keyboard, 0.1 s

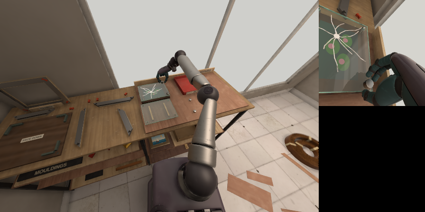R 26 542 714, 0 100 0, -98 0 18, 26, tips 16 26 124, 24 68 126, 5 67 126, -10 42 57, -22 41 51. Base. Camera 613, 0 77 64, 100 0 0

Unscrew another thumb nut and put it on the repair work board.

> r1 e10 z8 index -1 -2 0 ring 0 0 2 little -1 0 1
